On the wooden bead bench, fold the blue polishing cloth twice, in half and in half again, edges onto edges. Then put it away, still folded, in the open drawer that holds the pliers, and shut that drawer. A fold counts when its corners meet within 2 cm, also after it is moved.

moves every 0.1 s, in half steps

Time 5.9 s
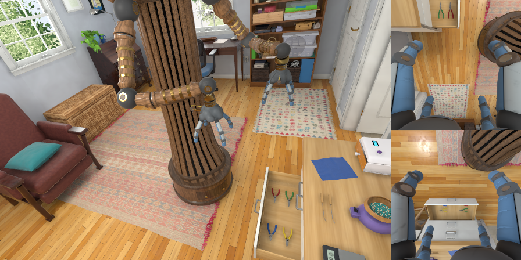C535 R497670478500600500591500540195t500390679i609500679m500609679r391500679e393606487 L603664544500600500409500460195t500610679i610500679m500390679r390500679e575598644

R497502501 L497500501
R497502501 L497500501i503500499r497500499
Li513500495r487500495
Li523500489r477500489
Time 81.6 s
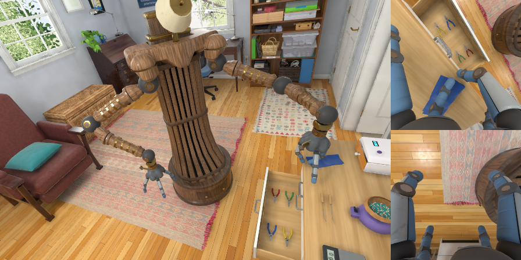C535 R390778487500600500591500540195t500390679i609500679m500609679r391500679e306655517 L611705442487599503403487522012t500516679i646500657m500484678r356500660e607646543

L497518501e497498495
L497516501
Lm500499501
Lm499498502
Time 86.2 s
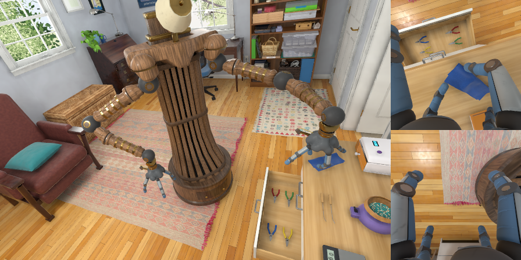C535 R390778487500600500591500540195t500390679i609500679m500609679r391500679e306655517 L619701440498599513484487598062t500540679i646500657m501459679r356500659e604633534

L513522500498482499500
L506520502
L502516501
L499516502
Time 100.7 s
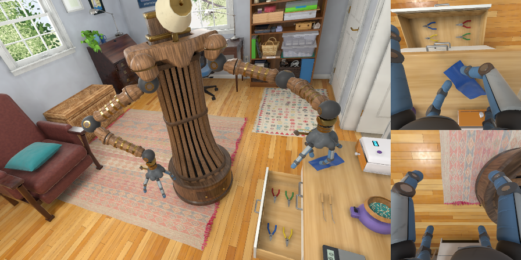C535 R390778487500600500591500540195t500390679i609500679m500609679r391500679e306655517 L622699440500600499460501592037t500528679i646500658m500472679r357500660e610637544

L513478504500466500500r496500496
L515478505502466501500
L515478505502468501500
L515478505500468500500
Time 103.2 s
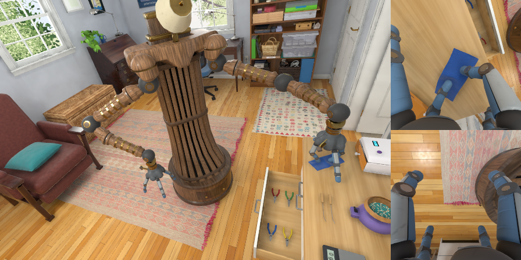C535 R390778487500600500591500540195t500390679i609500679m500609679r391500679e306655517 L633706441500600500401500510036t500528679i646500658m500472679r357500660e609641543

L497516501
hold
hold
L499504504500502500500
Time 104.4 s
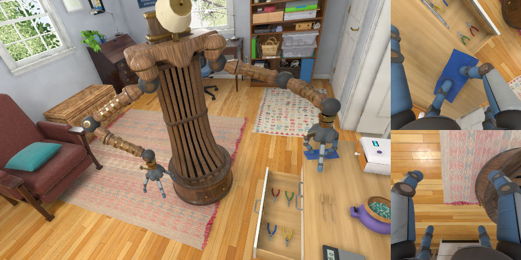C535 R390778487500600500591500540195t500390679i609500679m500609679r391500679e306655517 L632707458500600500409500541035t500527679i646500658m501472679r357500660e616646560

L500504546502524501500
L500504546500524500500
L500504546500524500500m499499500
L500504548502522501500t500502501
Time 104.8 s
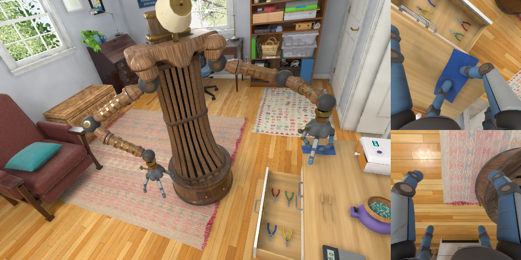C535 R390778487500600500591500540195t500390679i609500679m500609679r391500679e306655517 L633707468501600499418501557036t500528679i646500658m500472679r357500660e619647570

L498504546502522501500m499499500
L500504542502522501500
L500504527502514501500
L498504512
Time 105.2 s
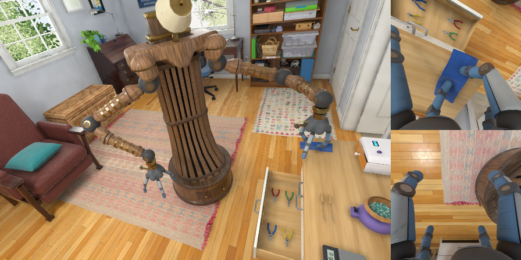C535 R390778487500600500591500540195t500390679i609500679m500609679r391500679e306655517 L633707475500600500425500567036t500528679i646500658m500472679r357500660e620648578

hold
hold
L497484503495500496500t500503501
L494468505490498493500e508488521
L486468510485494487500t500501500
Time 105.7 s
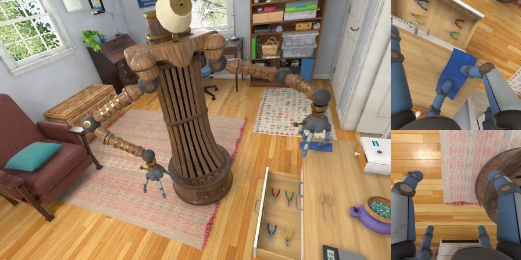C535 R390778487500600500591500540195t500390679i609500679m500609679r391500679e306655517 L632704475503600496425505566039t500530679i646500658m500472679r357500660e621647581

L474480515482490484500t500499500
L466492516479488481500
L461498517477488480500
L459500518477488480500t500499499
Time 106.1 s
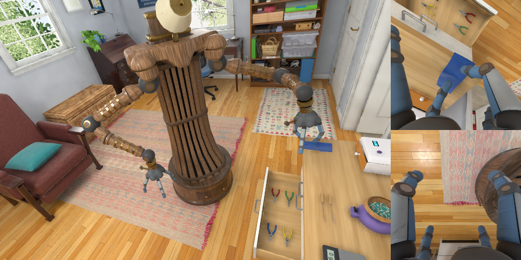C535 R390778487500600500591500540195t500390679i609500679m500609679r391500679e306655517 L626701478519597482422526557038t500529679i646500658m500472679r357500660e621653593

L461502517477488478500e491528543
L466506516478490476500e490526539
L469510513478490476500e487532534
L474516511478492476500e483534528
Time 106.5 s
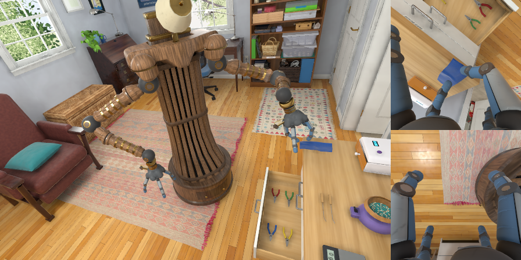C535 R390778487500600500591500540195t500390679i609500679m500609679r391500679e306655517 L619702480537587467424549543037t500528678i646500658m500471679r357500660e618661603

L478518510481494473500
L478520510481494473500
L481522509481492473500
L486526506481494473500
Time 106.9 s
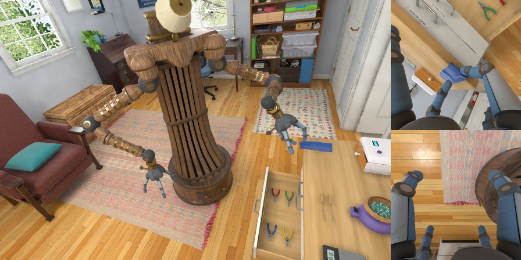C535 R390778487500600500591500540195t500390679i609500679m500609679r391500679e306655517 L616705482555572458434569530037t500528678i646500658m500471679r357500660e613669608

L492528504485494474500e485526508
L502528501488496477500e491516501
L509524497493498483500
L516514495496498492500
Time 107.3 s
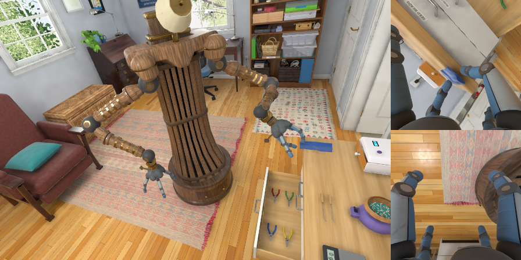C535 R390778487500600500591500540195t500390679i609500679m500609679r391500679e306655517 L616711482568557454446581522037t500528678i646500658m500471679r357500660e610674610

L521504492
L523500493
L523500493
L514500496
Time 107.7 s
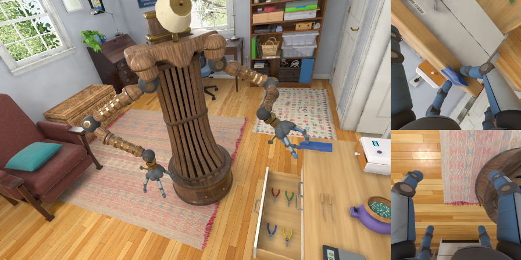C535 R390778487500600500591500540195t500390679i609500679m500609679r391500679e306655517 L622711480568557454446582521037t500528678i646500658m500471679r357500660e610674609

hold
hold
L497498501t500498500m500503500r497500498
L495498503t500496500m500505500
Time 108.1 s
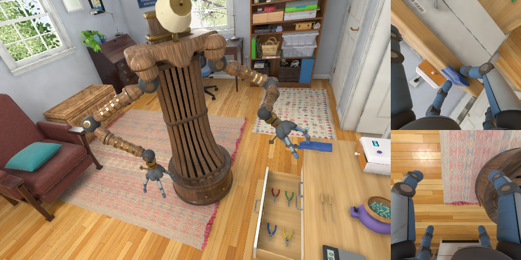C535 R390778487500600500591500540195t500390679i609500679m500609679r391500679e306655517 L622711479568557454446582521035t500527678i646500658m500473679r355500659e611674610

L493498502m500505500
L493498502t500496501m500506500
L495496503t500496501m500506500
L495496503499500497500t500495500m500506500
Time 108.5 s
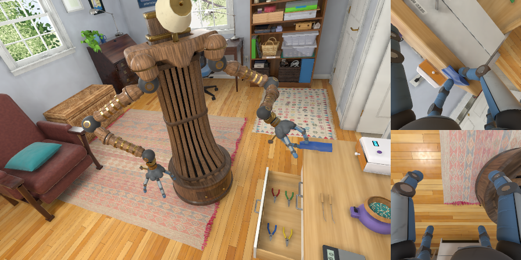C535 R390778487500600500591500540195t500390679i609500679m500609679r391500679e306655517 L621710480568556454446582521023t500522679i646500658m500479679r354500658e610674609

L495498503t500494499m500506499
L495498503t500494499m500506499
L495498503t500495500m500506500e505492497
L493498502t500496500
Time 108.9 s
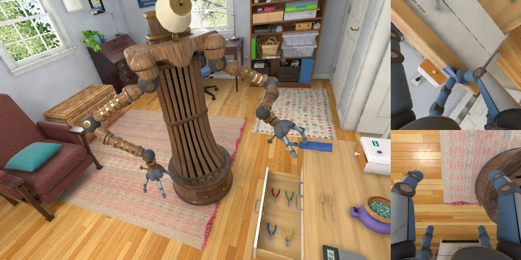C535 R390778487500600500591500540195t500390679i609500679m500609679r391500679e306655517 L620709480569556453447582520009t500515679i646500658m500486679r354500657e611673609

L493498502t500496500m500505500
L495498503t500495500m500506499
L497498503t500495500m500506499
Lt500495500m500506501
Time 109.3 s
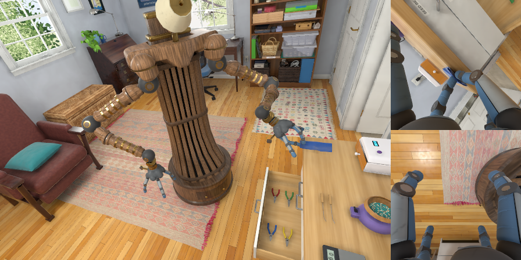C535 R390778487500600500591500540195t500390679i609500679m500609679r391500679e306655517 L619709480569556453447582520000t500511679i646500658m500491680r354500657e611673609

Lt500495500m500507501
L500498500501500503500t500493499m501508499
L507486498506500514500t500491499
L516472497510500528500t500491496i499500501m501513494r501500501
